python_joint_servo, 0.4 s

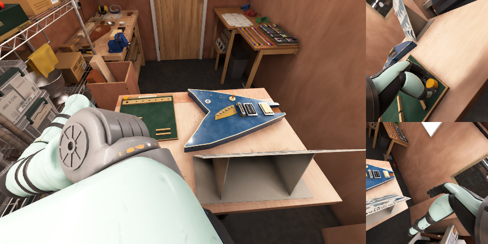R joints 147 41 -86 88 -103 109 -138, 338 38 574, 0 0 -100, 100 0 0, 81, tips 13 -10 103, 18 89 104, 3 90 105. L joints -51 29 55 92 129 -108 -61, -22 568 28, 0 0 -100, -82 57 0, 17, tips 13 -25 104, 20 -55 105, 5 -53 105. Torso joints 434. Base. Head 60 49. Camera 29 71 604, 33 57 -75, 87 -50 0
right.servo_j([2.566, 0.721, -1.497, 1.536, -1.790, 1.899, -2.401])
right.gripper.move(0.081)
right.move_thumb(0.013, -0.010, 0.103)
right.move_index(0.018, 0.089, 0.104)
right.move_middle(0.003, 0.090, 0.105)
left.servo_j([-0.884, 0.504, 0.961, 1.602, 2.256, -1.893, -1.061])
left.gripper.move(0.017)
left.move_thumb(0.013, -0.025, 0.104)
left.move_index(0.020, -0.055, 0.105)
left.move_middle(0.005, -0.053, 0.105)
torso.move(0.434)
base.move(0.000, 0.000, 0.000)
head.move(1.052, 0.850)

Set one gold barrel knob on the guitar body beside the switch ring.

right.servo_j([2.566, 0.721, -1.498, 1.534, -1.790, 1.899, -2.402])
left.servo_j([-0.956, 0.551, 1.004, 1.687, 2.349, -1.908, -0.967])
left.gripper.move(0.002)
left.move_thumb(0.014, -0.040, 0.099)
left.move_index(0.019, -0.048, 0.103)
left.move_middle(0.005, -0.046, 0.102)
head.move(1.049, 0.849)
